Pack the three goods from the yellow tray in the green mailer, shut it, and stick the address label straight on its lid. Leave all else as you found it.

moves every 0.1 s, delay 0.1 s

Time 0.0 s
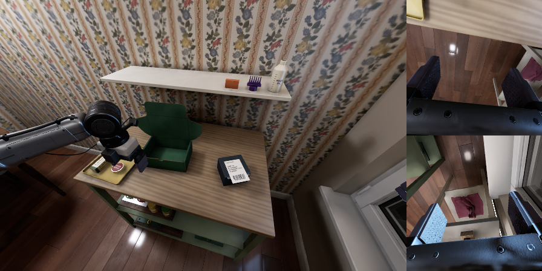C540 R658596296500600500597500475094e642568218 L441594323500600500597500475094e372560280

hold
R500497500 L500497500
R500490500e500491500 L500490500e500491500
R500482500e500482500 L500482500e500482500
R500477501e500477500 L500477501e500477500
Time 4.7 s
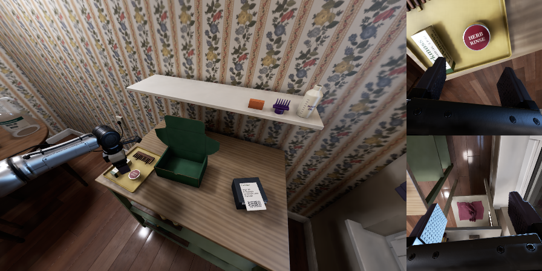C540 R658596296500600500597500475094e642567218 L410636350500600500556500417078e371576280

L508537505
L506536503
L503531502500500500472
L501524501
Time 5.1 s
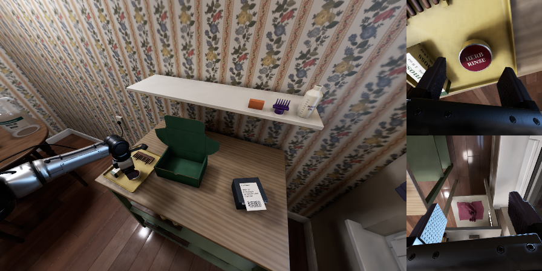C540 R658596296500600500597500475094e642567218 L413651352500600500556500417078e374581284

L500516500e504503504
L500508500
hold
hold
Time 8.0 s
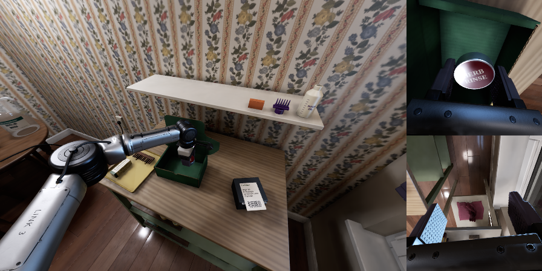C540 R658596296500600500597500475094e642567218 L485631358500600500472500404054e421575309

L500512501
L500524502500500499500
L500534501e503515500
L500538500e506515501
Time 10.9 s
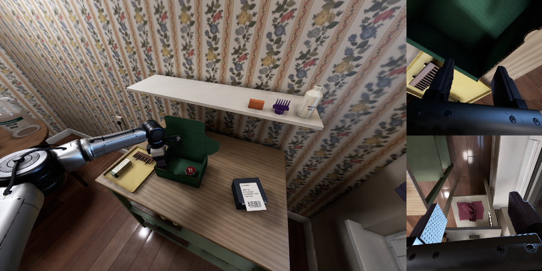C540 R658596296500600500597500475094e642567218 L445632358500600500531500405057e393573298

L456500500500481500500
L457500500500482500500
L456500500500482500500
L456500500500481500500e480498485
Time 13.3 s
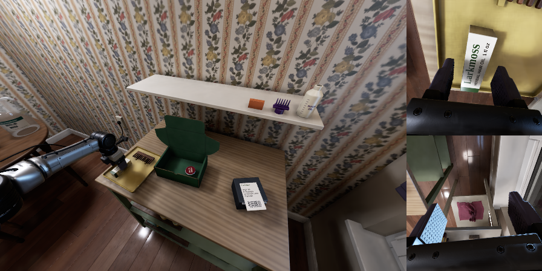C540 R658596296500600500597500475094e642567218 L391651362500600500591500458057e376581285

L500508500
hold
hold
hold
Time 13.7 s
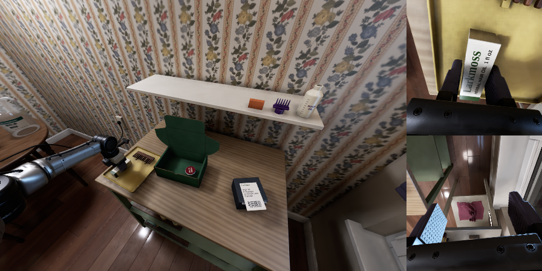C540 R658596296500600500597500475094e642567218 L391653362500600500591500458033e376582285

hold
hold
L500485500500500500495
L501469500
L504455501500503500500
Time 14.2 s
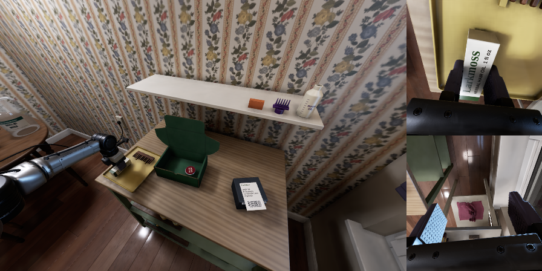C540 R658596296500600500597500475094e642567218 L392644362500600500591500458032e375580284

L509452501500506500500e496481498
L520464501500511500500e501485501
L530479501500516500500e507490506
L535492501500519500500
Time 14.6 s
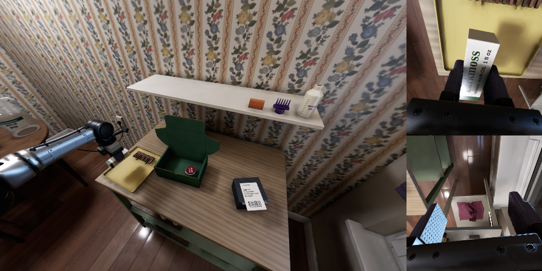C540 R658596296500600500597500475094e642567218 L401631362500600500581500441032e375574285

L535497501500520500500
L535499501500520500500
L535499501500519500500
L535499501500519500500
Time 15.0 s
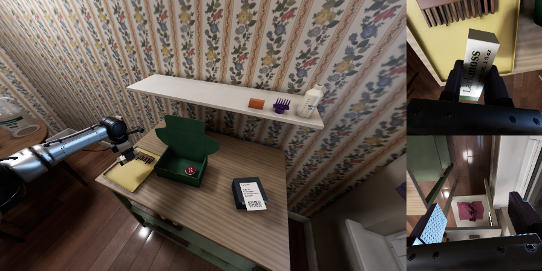C540 R658596296500600500597500475094e642567218 L414630363500600500563500423032e380574289

L534499501500520500500
L534498501500520500500e517497513
L535498501500519500500e518496513
L535498501500519500500e518497512
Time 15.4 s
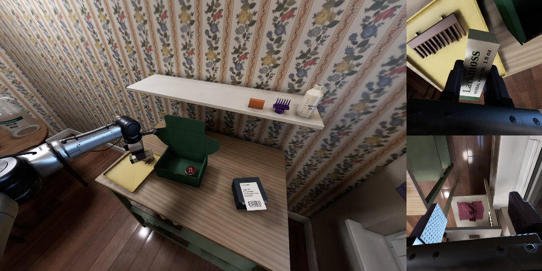C540 R658596296500600500597500475094e642567218 L431630363500600500535500406032e387573294

L535499501500519500500
L534499501500519500500
L534499501500519500500
L534499501500519500500
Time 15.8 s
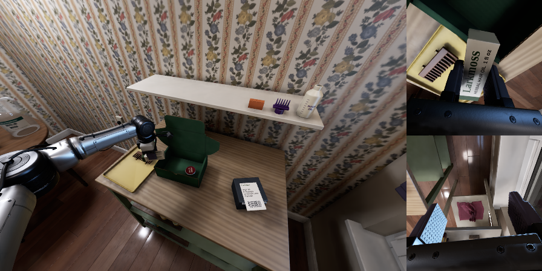C540 R658596296500600500597500475094e642567218 L446630364500600500507500400032e395573299

L535499502500520500500
L535499502500520500500
Re500501500 L533498501500518500500e523497509
L527498500500515500500
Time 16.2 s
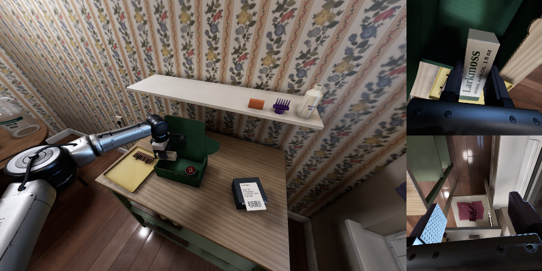C540 R658596296500600500597500475094e642567218 L460629364500600500479500402032e405573304

L520499501500511500500
L511500501500506499500
hold
hold
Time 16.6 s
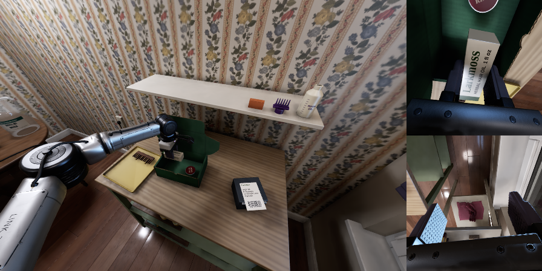C540 R658596296500600500597500475094e642567218 L464629365500600500472500404032e409573305

hold
L500511500
L499523500500500501500
L499533500
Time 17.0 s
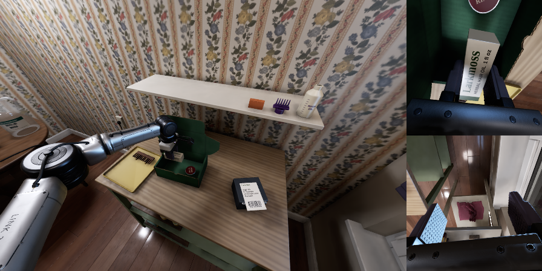C540 R658596296500600500597500475094e642567218 L464634365500600500472500404032e409576305

L500537500
L500537500e504516500
L500532500e504513500
L500522501e505510501
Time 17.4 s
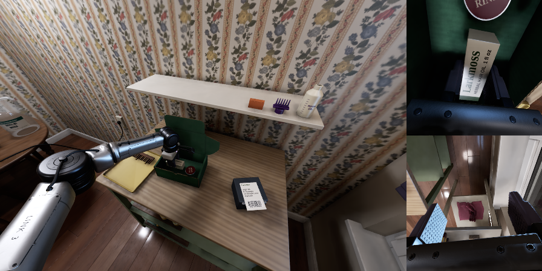C540 R658596296500600500597500475094e642567218 L464649365500600500472500404032e411582306

L499514501500500500515e503507500
L500506501
L500502500
hold
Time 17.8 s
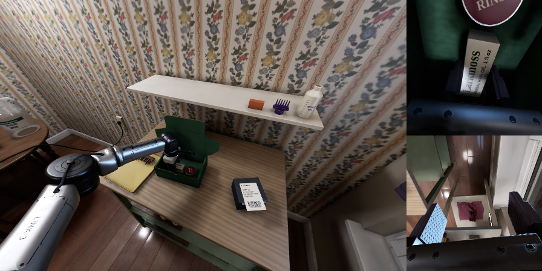C540 R658597296500600500597500475094e642567218 L464653365500600500472500404037e412585306

hold
hold
hold
hold
R488501503501496500486 L500488500
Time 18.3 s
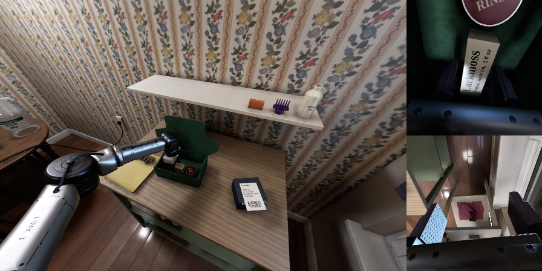C540 R658597296500600500597500475094e642568218 L464653365500600500472500404047e412585306

R474501507502492499500 L500474500
R461502512502488499500 L498461501
R454503514502485499500 L493457501500501500521
R450503515503484499500 L482463501e484480496
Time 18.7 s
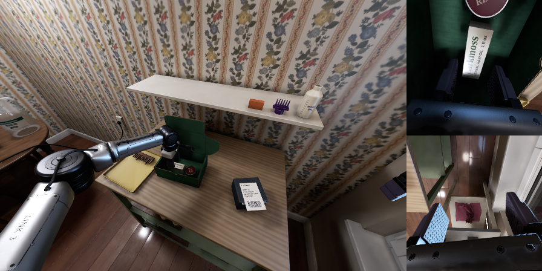C540 R644597300501600503600499492080e642569219 L463639365500600500471500404047e409579305

R449503515503484500500 L469476502500502500500e478485492
R449503514503484500500 L458489503500503500500e474494490
R449503514503484499500 L452497505500504500500e473499488
R450503515503484499500 L450500509500504500500e477500489
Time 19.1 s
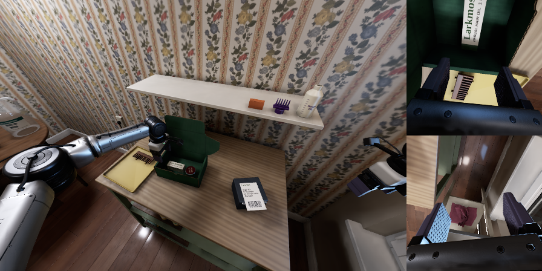C540 R619599307502600509598497518080e639569225 L444632367500600500467500406068e398574301

R450503515503484499500 L451500513500503500500
R450502515503484499500e489497522 L453500518500503500500
R450502515503483499500 L454501522500504500500
R451502515503484500500 L457500526500504500500
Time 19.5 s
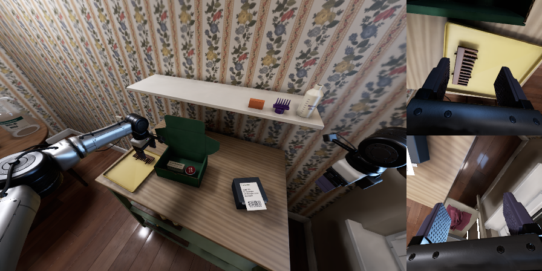C540 R600599313501599513592494539080e635568234 L426632373500600500462500407068e394575299

R452503514502485500500 L460500527500503500500
R461502511502488499500 L468500522500503500500
R472502508502491499500 L477500516
R485501504501495500500 L489501509
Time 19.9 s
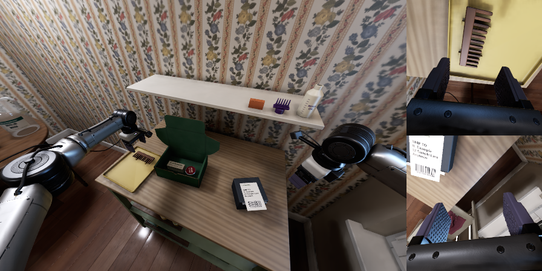C540 R582600318499599516583492555080e629569243 L411631383501600500459500409068e400577302

hold
hold
L500500500
L500501500
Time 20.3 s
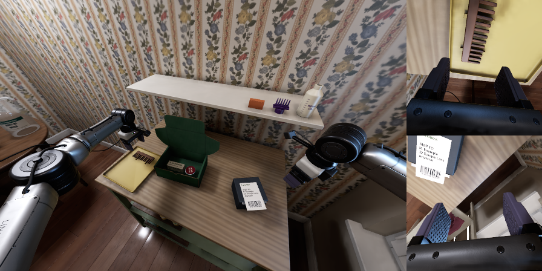C540 R582600318499599516583492556080e628569244 L411632383500600500458500409068e402578302

L502510499
L505521498500501501500
L507532497e503512500
L508538497e505513500
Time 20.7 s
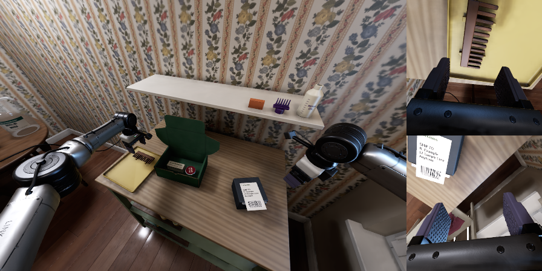C540 R582600318499599516583492556080e628569244 L412640383499600500458500409068e402581302

L506537498e507515500
L503531499500500500474e508517501
L502523500
L500516500
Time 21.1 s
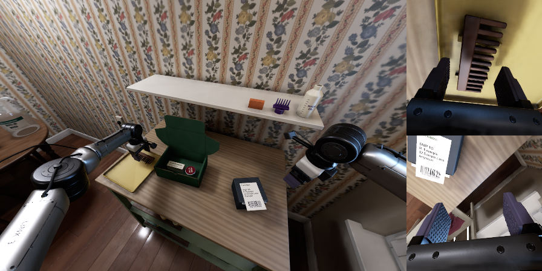C540 R582600318499599516583492556080e628569244 L414654382500600500458500409064e406588303

L500508500
hold
L500500500
hold
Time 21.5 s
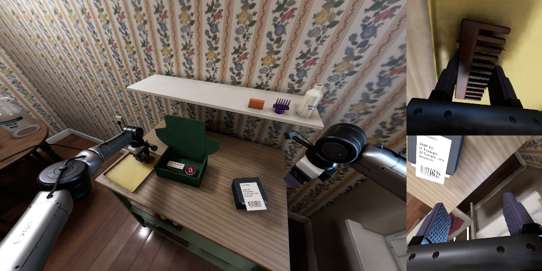C540 R582600318499599516583492556080e628569244 L414656382500600500458500409047e406589303

hold
L500500500500500500494
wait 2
L500486500
L501471500
L506459499
L514456495500499500500
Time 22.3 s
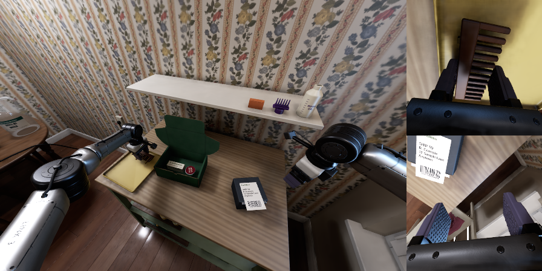C540 R582600318499599516583492556080e628569244 L415645382499600500458500409047e402584302

L530467489500497500500e490478498
L543482484500496500500e495486499
L551493482499496499500e502492501
L552497482499496499500e507494503
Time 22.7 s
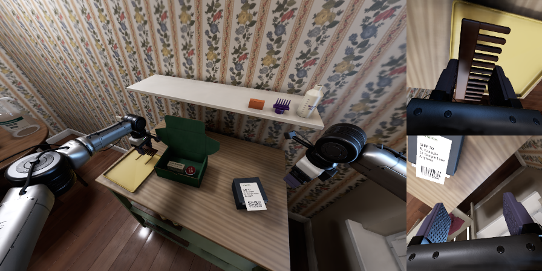C540 R582600318499599516583492556080e628569244 L432635376499600500462500407047e400577302

L552498482500496500500
L552498482500496500500
L552498482500496499500
L550498483500496499500
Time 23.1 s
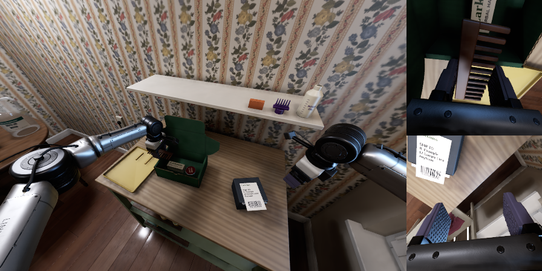C540 R582601318499599516583492556080e628569244 L454635369500600500468500405047e405576304

L541498486500496500500e517496507
L530499489
L516499495
L505500498
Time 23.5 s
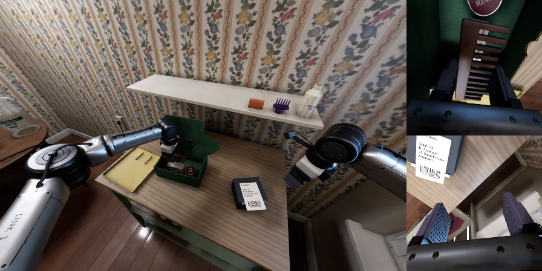C540 R582600318499599516583492556080e628569244 L467634364500600501472500404047e411575306

hold
hold
L500512500499499499500
L500524500
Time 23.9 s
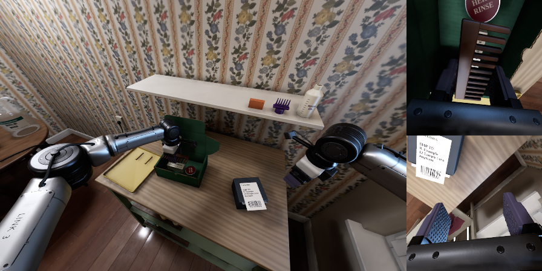C540 R582600318499599516583492556080e628569244 L467634364500600500472500404047e411576306

L500531499
L501530500
L500523500
L500515500500500500515
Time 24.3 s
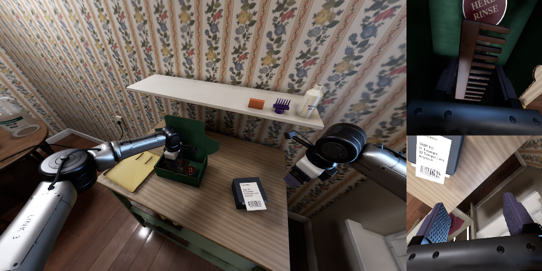C540 R582600318499599516583492556080e628569244 L468648364501600499472500404047e413583306

hold
L500502500
hold
hold
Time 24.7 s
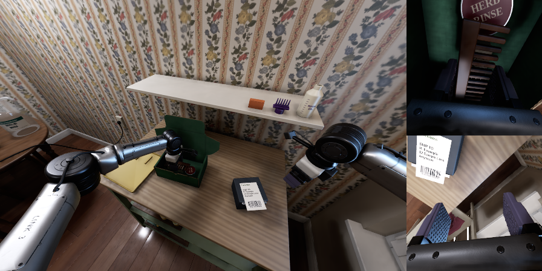C540 R582600318499599516583492556080e628569244 L468649364500600499472500404059e413584306

hold
hold
hold
R488501506501496500500 L500489500
R475501513501492499500e487497517 L499477501e496485500
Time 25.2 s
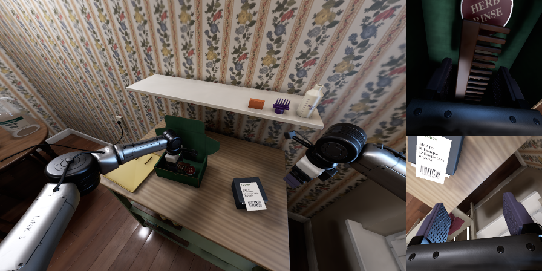C540 R580600318499599516581492557080e627569245 L468648364501600499472499404062e413583306

R461501521502489499500e478495526 L497465502501500500500e493479499
R455501525503487499500 L495458503501500499517e491480498
R451502525503486499500 L487458504502501497500
R451502525503485499500 L478461507503501496500
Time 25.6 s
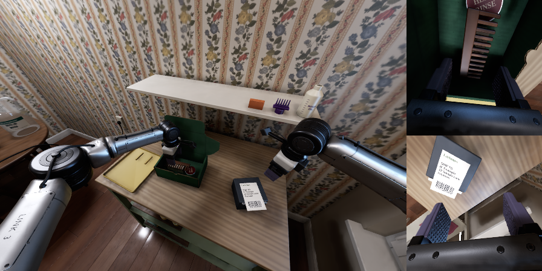C540 R559601329497598520567488573080e616568257 L464630365503600502472503404073e408575305

R451502525503485499500 L470466510503500495500
R451502526503486499500 L468469512504500493500e475486489
R451501526503486499500 L467471513504501493500e476488488
R451502525503485499500 L467470513505501494500
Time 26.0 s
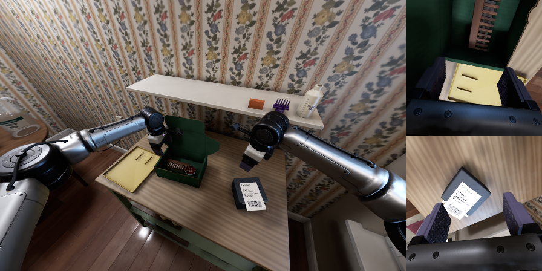C540 R538602340494597522550484585080e599568270 L450616370512599508472511405079e398569300

R451501525503485499500 L466470513505501494500
R453502526503486499500e454498519 L468472514504501493500
R459502531503487500500e452499517 L475477520504500494500
R468503535502489500500e450500514 L485483526503500496500
